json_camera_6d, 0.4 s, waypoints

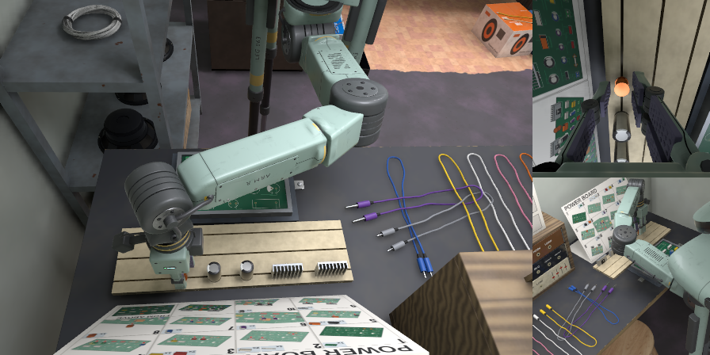R -154 170 669, -7 59 81, -8 -81 58, 27. Base. Camera 694, 6 -59 -81
{"arm": {"position": [-0.154, 0.170, 0.669], "rotation": [-0.994, 0.019, -0.104, -0.076, -0.810, 0.582], "gripper": 0.027}, "base": [0.000, 0.000, 0.000]}

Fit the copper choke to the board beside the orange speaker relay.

{"arm": {"position": [-0.155, 0.172, 0.672], "rotation": [-0.994, 0.018, -0.105, -0.076, -0.810, 0.582], "gripper": 0.027}, "base": [0.000, 0.000, 0.000]}
